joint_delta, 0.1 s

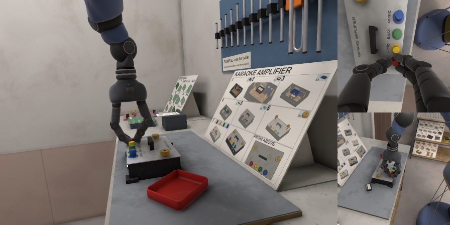R joints 134 19 -119 122 -57 29 26, 597 1 84, -1 1 -100, -96 26 1, 5, tips 0 -15 176, 15 11 179, -15 15 178. Torso joints 449. Base. Camera 419 -614 252, 45 88 -16, 88 -46 -7

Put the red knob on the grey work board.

R500500500499500500500495t500513496i500492496m500490497 B500500500
